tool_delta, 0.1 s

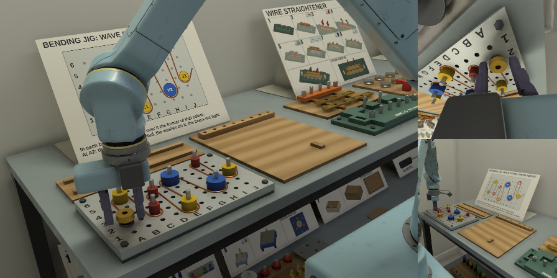R -134 325 545, 1 100 1, -96 1 -29, 35. Camera 368, -2 37 93, 100 6 0

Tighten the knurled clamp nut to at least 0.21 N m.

R492502501500501448500
